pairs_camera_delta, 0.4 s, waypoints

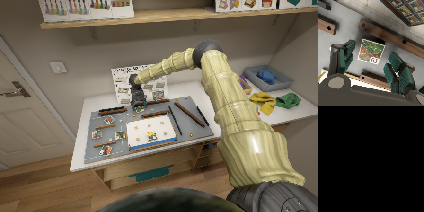R -150 0 1056, 0 71 70, 93 -25 26, 77. Base. Head -24 44. Camera 1649, 0 -72 -70

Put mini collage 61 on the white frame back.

position x=+0 y=+15 z=+14 grip=-6 | base forward=+0 left=+0 turn_left=+0.0 | head pan=+0.1 tilt=+0.0
